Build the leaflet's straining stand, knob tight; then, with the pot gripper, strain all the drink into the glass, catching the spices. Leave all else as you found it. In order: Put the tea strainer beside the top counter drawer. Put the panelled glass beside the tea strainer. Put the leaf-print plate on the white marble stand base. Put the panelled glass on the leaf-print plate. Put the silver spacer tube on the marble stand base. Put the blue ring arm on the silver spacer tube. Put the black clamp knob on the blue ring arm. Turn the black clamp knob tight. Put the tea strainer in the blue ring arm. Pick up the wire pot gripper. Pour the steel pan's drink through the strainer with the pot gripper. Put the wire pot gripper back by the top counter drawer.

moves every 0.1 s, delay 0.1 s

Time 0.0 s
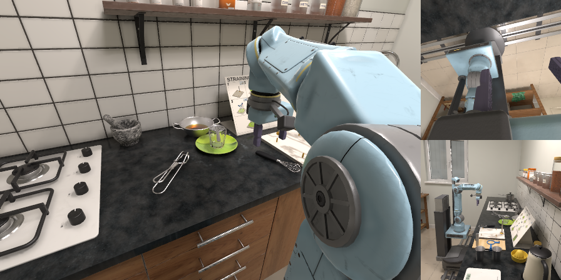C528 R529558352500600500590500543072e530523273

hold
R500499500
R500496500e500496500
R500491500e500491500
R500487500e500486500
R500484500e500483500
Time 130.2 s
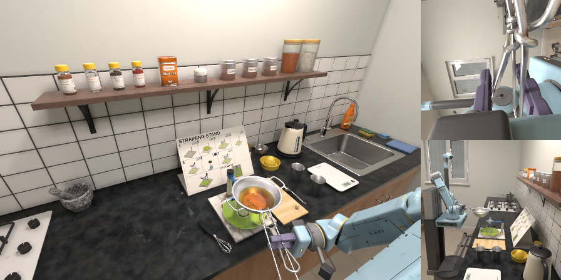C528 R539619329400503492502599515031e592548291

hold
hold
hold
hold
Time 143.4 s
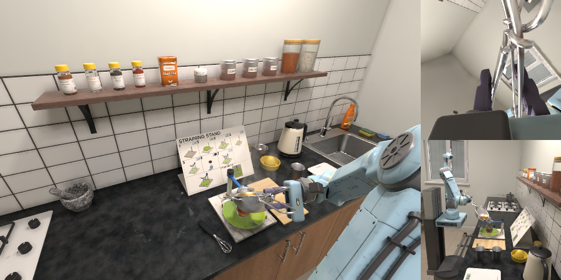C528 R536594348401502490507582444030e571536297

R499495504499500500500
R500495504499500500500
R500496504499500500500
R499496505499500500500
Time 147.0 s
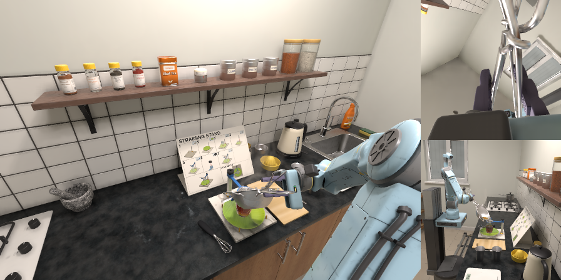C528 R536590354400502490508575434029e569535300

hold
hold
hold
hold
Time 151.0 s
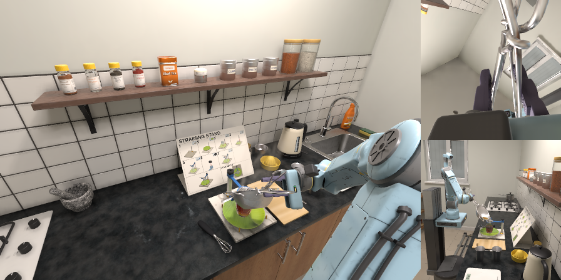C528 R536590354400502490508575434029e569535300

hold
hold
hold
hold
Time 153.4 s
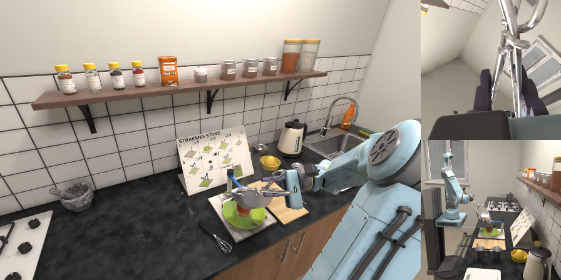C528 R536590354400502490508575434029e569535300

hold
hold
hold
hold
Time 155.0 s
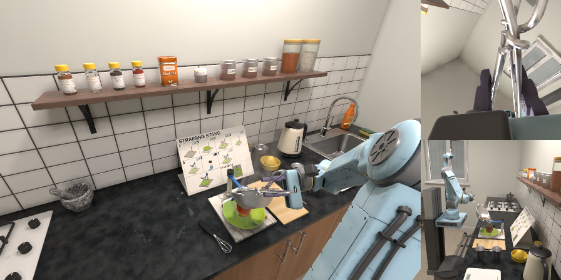C528 R536590354400502490508575434029e569535300

hold
hold
hold
hold
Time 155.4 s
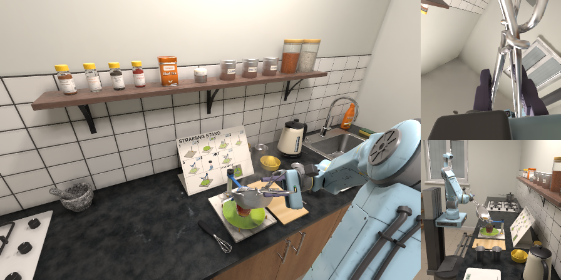C528 R536590354400502490508575434029e569535300

R499497503499500500500
R499495507498500500500
R498494509498500500500
R499493508498500500500
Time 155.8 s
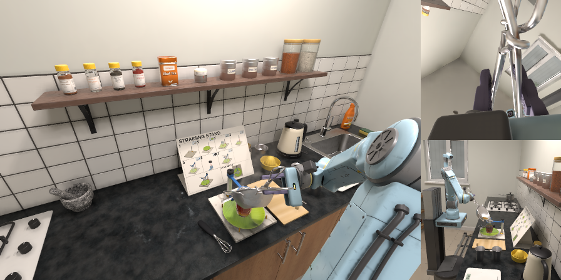C528 R535589356400502490508573432029e568535300

R499494507497500500500
R499495507497500500500
R499495508497500500500
R499494507497500500500
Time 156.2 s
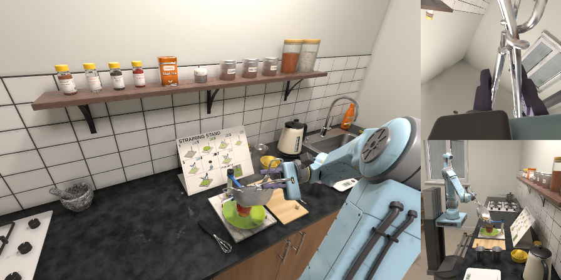C528 R535586359401501490508569428029e567536302

R499494507497500500500
R500494508497500500500
R499494509497500500500
R499494509497500499500
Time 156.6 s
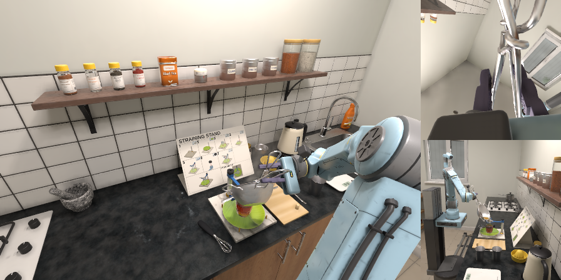C528 R535584362401501490509564424029e567536304

R499494509496500499500
R499494509496501500500
R499494509496501500500
R499494509496500500500
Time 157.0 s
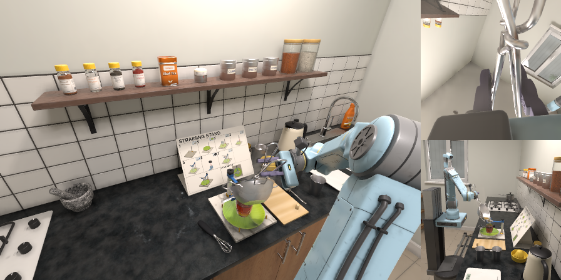C528 R534582366400501490509559419028e566536306

R499494511496500500500
R499494511496500500500
R499494511495500500500
R499494511495500500500
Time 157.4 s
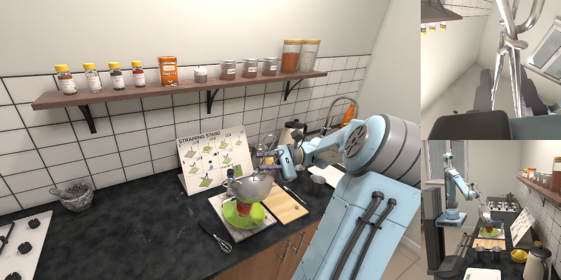C528 R534579371401501490509552415028e565537309

R499494512495500499500
R498495511495500499500
R498495511495500500500
R499495512495500500500
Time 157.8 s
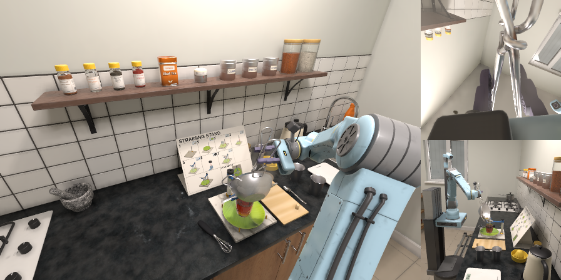C528 R533577376401501489510545411028e565538312

R499495512495500500500
R499496512495500500500
R499496512495500500500
R499496512495500499500
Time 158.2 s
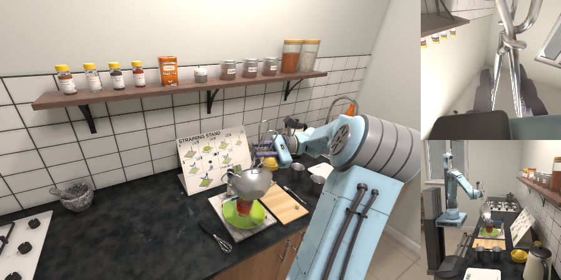C528 R533576381401501489510537408028e564540316

R498496511494501499500
R498497511494501500500
R499497512495500500500
R500497513494500500500
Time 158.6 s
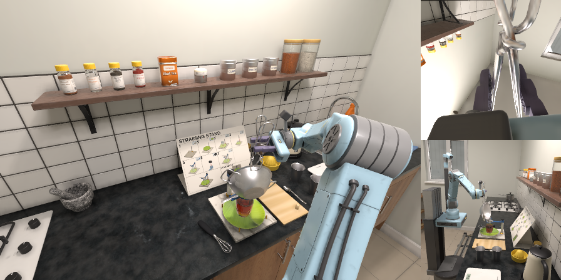C528 R532574386401501489510529405028e564541319

R499497512494500499500
R498497512494500499500
R498498512494500500500
R498499512494500500500
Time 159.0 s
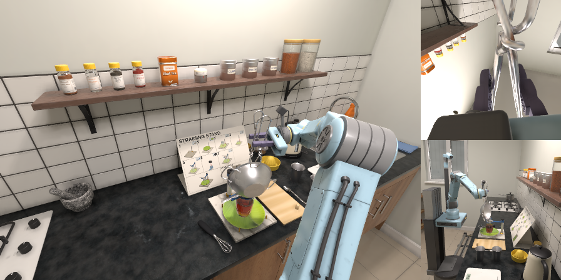C528 R532574392401501489511520403028e563544324

R499499512494500500500
R499499513493500499500
R499499513493501499500
R498498511494501500500
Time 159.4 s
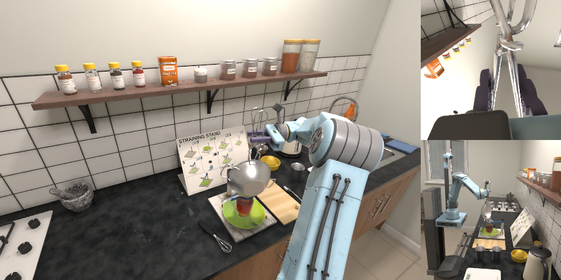C528 R532573397401501489511511401028e562546328

R499499506
hold
R500499500499500500500
hold
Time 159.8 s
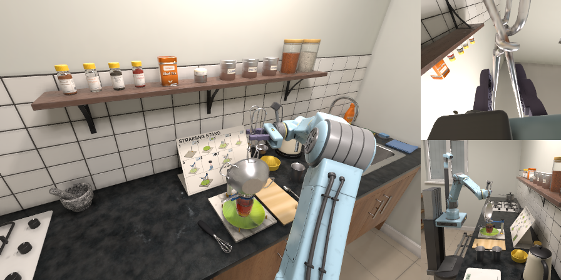C528 R531573400401500490510507401028e562548331

hold
R500499499499500500500
hold
hold
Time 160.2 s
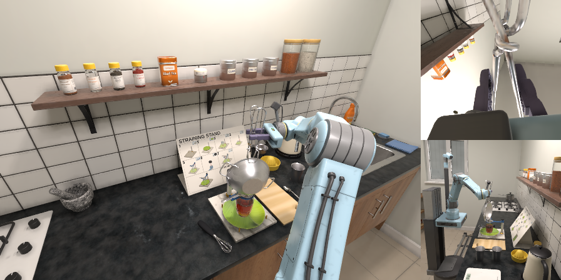C528 R531573400401500490510506401028e561548331

R500500500
hold
hold
hold
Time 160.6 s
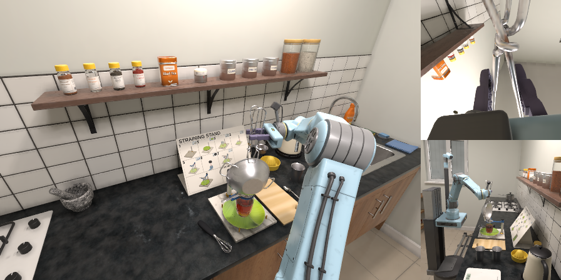C528 R531573400401500490510506401028e561548331

hold
hold
hold
hold
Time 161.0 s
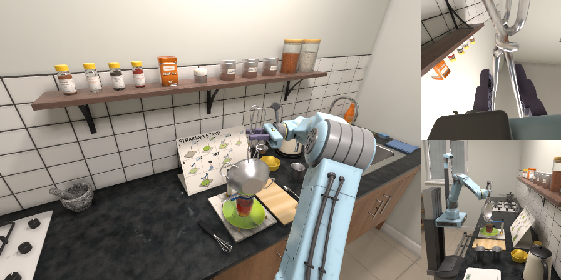C528 R531573400401500489510506401028e561548331

R500500502497499499500
R500500505495499498500
R500501508495500498500
R499501508495501499500
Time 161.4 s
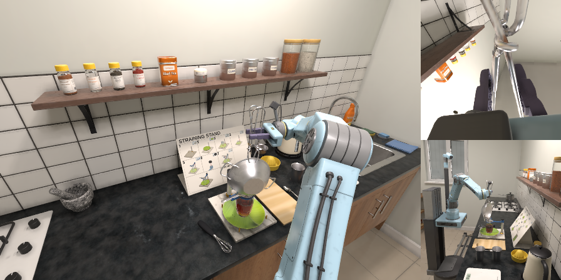C528 R531574401401501489512501401028e561549332

R498500508495500500500
R499500509495500500500
R500500508495500500500
R499500507496500500500
